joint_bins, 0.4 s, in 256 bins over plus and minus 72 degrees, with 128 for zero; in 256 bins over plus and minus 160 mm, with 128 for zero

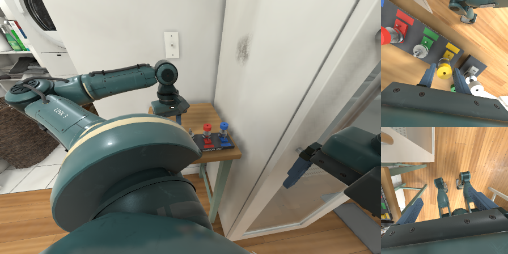R joints 111 5 -77 105 -66 98 -76, 283 56 167, 0 0 -100, 0 -100 0, 110. L joints 80 130 -67 134 105 -96 -82, 169 464 80, 0 0 -100, -100 -2 0, 42. Torso joints 255. Base. Head 65 36. Camera 67 79 378, 34 73 -59, 90 -43 0

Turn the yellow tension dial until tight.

128 128 128 128 128 128 128 255 118 131 132 128 131 135 210 98 129 128 128 128 128 128
